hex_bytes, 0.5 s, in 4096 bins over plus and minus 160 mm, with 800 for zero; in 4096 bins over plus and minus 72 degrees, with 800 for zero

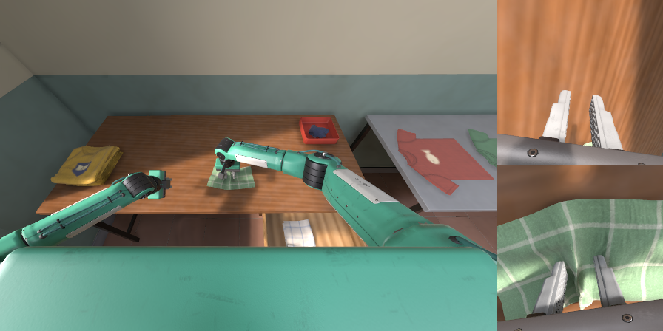R -94 731 455, 0 100 0, -100 0 2, 30. L -364 672 379, 0 85 53, 0 -53 85, 22. Base. Head 0 54. Camera 1537, 0 81 58, 100 0 0

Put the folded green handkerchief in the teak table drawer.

8097FE851800800800C03800800800800800800CD3800800800800800
